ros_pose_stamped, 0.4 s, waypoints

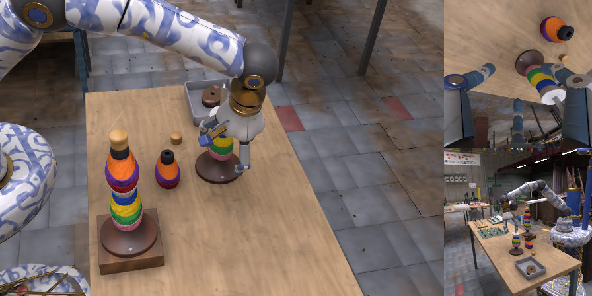R 511 -269 946, 9 26 -96, 32 90 28, 85, tips 0 -50 147, 44 25 147, -43 25 147. Base. Camera 46 -844 1610, 45 59 -67, 82 -56 6
pose: {position: {x: 0.5110, y: -0.2688, z: 0.9457}, orientation: {x: 0.169, y: 0.976, z: 0.139, w: 0.021}}
gripper: {position: 0.0846}
thumb: {thumb_x: 0.0000, thumb_y: -0.0503, thumb_z: 0.1468}
index: {index_x: 0.0440, index_y: 0.0251, index_z: 0.1467}
middle: {middle_x: -0.0434, middle_y: 0.0249, middle_z: 0.1465}
base: {forward: 0.0000, left: 0.0000, turn_left: 0.000}

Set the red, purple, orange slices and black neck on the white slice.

pose: {position: {x: 0.4479, y: -0.2420, z: 0.9401}, orientation: {x: 0.057, y: 0.995, z: 0.077, w: 0.002}}
thumb: {thumb_x: 0.0000, thumb_y: -0.0504, thumb_z: 0.1468}
index: {index_x: 0.0442, index_y: 0.0255, index_z: 0.1467}
middle: {middle_x: -0.0430, middle_y: 0.0248, middle_z: 0.1465}
base: {forward: -0.0001, left: -0.0001, turn_left: 0.000}
